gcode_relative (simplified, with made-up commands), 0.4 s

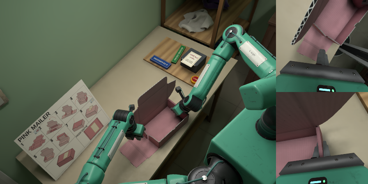R 519 -95 27, 56 2 -83, 4 -100 0, 9. L 479 195 114, -13 -22 -97, -85 -47 23, 0. Base. Camera 0 525 1253, 49 -36 -80, -65 -75 -6

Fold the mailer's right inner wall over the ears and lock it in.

T1 G91 G1 X0.0 Y0.0 Z0.0 A0.0 B0.0 C0.0 S0.0
T2 G91 G1 X-0.6 Y41.8 Z3.9 A-5.9 B6.0 C13.2 S0.1
